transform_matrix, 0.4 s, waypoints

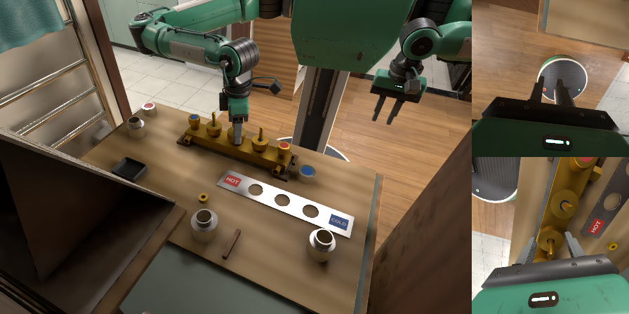R 507 -231 82, 1 0 -100, 95 32 1, 60. L 380 141 118, 0 0 -100, -16 -99 0, 26. Camera 1076 -76 560, -69 -19 -70, -27 96 1
right matrix: -0.322 0.947 0.012 0.507 0.947 0.322 -0.005 -0.231 -0.008 0.010 -1.000 0.082; gripper: 0.060
left matrix: 0.986 -0.165 0.002 0.380 -0.165 -0.986 0.001 0.141 0.002 -0.002 -1.000 0.118; gripper: 0.026

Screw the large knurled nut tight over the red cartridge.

right matrix: -0.949 0.315 0.012 0.508 0.315 0.949 -0.004 -0.231 -0.013 0.000 -1.000 0.082
left matrix: 0.985 -0.173 0.004 0.380 -0.173 -0.985 0.000 0.140 0.004 -0.001 -1.000 0.118
